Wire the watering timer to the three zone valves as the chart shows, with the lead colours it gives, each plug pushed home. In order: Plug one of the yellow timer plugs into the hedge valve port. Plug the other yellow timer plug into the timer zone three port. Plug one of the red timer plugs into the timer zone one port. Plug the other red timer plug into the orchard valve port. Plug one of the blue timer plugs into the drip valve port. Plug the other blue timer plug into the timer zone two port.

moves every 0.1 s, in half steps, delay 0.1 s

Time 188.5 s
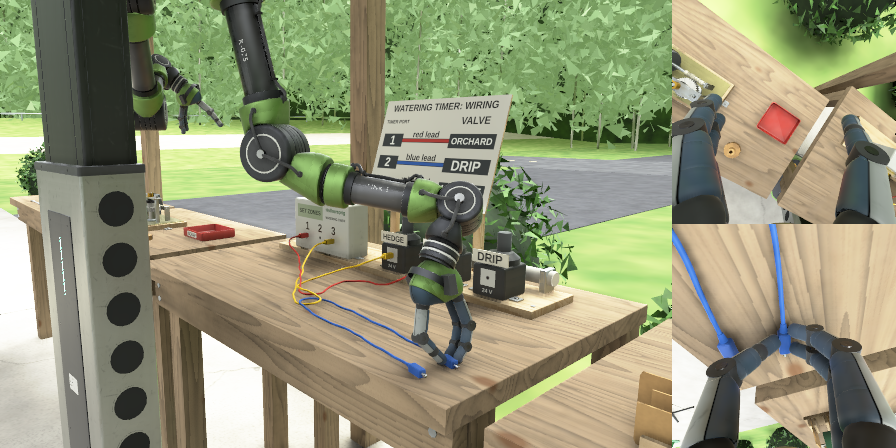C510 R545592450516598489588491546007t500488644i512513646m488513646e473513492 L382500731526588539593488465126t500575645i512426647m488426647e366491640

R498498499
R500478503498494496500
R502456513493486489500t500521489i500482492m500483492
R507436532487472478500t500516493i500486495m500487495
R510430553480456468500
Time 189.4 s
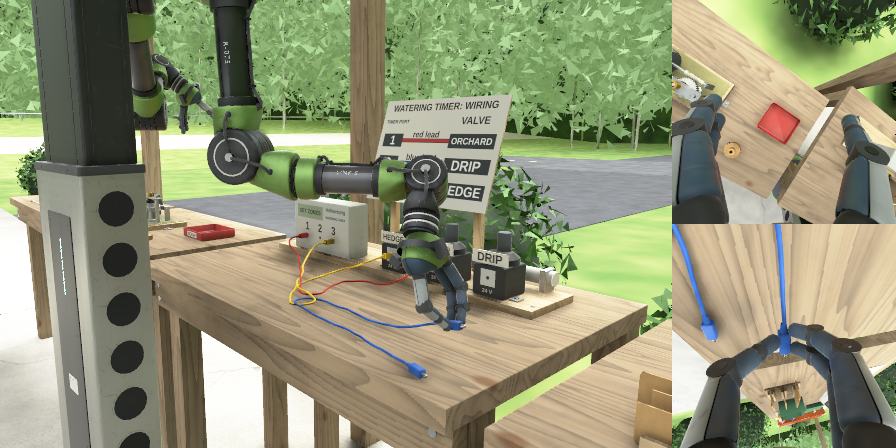C510 R548579460539591484568484571008t500488644i512513646m488513646e455515499 L381500731526588539593488465126t500575645i512426647m488426647e366491640

R529480593465422486500
R531486594465420494500
R534492594467418501500
R534494594469418505500
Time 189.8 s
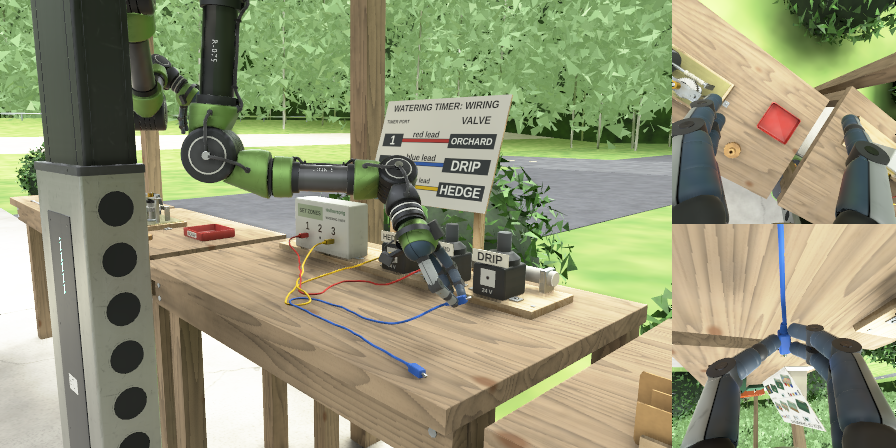C510 R552575475553584486532495595008t500488644i512513646m488513646e443514499 L381500731526588539593488465126t500575645i512426647m488426647e366491640

R536498593475418511500
R538502592480418517500
R540504589491420524500
R541508587498422530500
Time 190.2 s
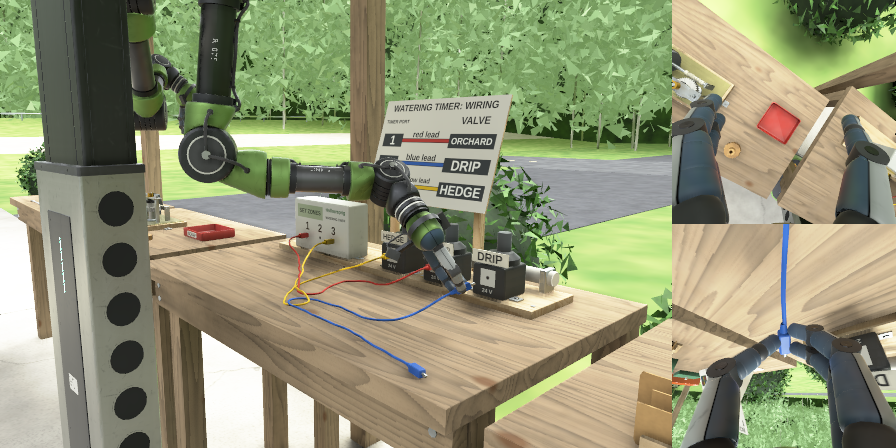C510 R558575491552585498487511599008t500488644i512513646m488513646e443514497 L381500731526588539593488465126t500575645i512426647m488426647e366491640

R544510581509428533500
R545512574514436533500
R545512564517448530500
R540512555516458524500
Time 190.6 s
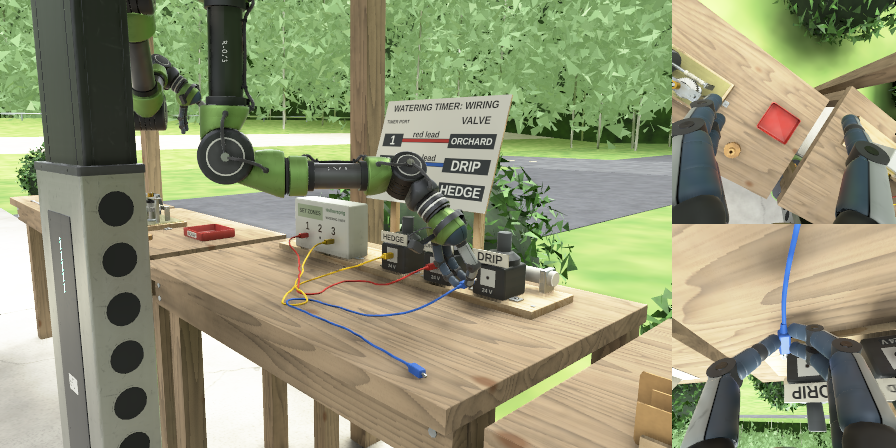C510 R564577505534593516448504586008t500488644i512513646m488513646e452515498 L381500731526588539593488465126t500575645i512426647m488426647e366491640

R535510542
R527510530506486508500
R517508520
Rt500517492i500484493m500485493
